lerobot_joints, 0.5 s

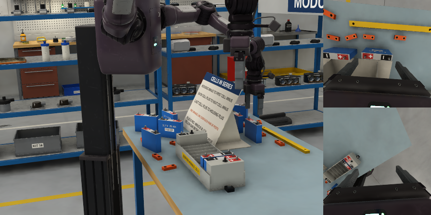R joints 151 56 -147 101 -83 29 121, 454 -379 417, 0 0 -100, 0 -100 0, 110. L joints 96 58 -125 87 -60 5 -33, 480 385 143, 0 -1 -100, 47 -88 0, 110. Torso joints 922. Base. Camera 507 -1556 638, -22 95 -24, 98 22 -3
{"right_j1.pos": 151.3, "right_j2.pos": 55.6, "right_j3.pos": -146.5, "right_j4.pos": 101.3, "right_j5.pos": -83.5, "right_j6.pos": 29.0, "right_j7.pos": 121.2, "right_grip.pos": 100, "left_j1.pos": 96.1, "left_j2.pos": 58.4, "left_j3.pos": -125.5, "left_j4.pos": 86.9, "left_j5.pos": -59.8, "left_j6.pos": 5.1, "left_j7.pos": -33.5, "left_grip.pos": 100, "t1.pos": 921.9, "forward.pos": 0.0, "left.pos": 0.0, "turn_left.pos": 0.0}

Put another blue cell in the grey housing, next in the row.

{"right_j1.pos": 151.3, "right_j2.pos": 55.5, "right_j3.pos": -146.5, "right_j4.pos": 101.2, "right_j5.pos": -83.4, "right_j6.pos": 29.1, "right_j7.pos": 121.2, "right_grip.pos": 100, "left_j1.pos": 91.3, "left_j2.pos": 56.5, "left_j3.pos": -125.6, "left_j4.pos": 84.3, "left_j5.pos": -55.4, "left_j6.pos": 3.9, "left_j7.pos": -33.6, "left_grip.pos": 100, "t1.pos": 921.9, "forward.pos": -0.1, "left.pos": 0.0, "turn_left.pos": 0.0}
